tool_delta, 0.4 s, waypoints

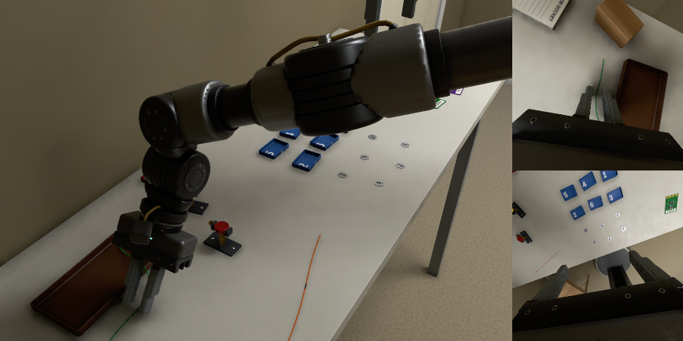R 229 345 914, 0 100 0, 67 0 74, 110. L -176 638 551, -30 86 -41, -88 -9 47, 20. Camera 661, 0 59 81, 100 0 0

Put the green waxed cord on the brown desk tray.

R500500500 L496499506
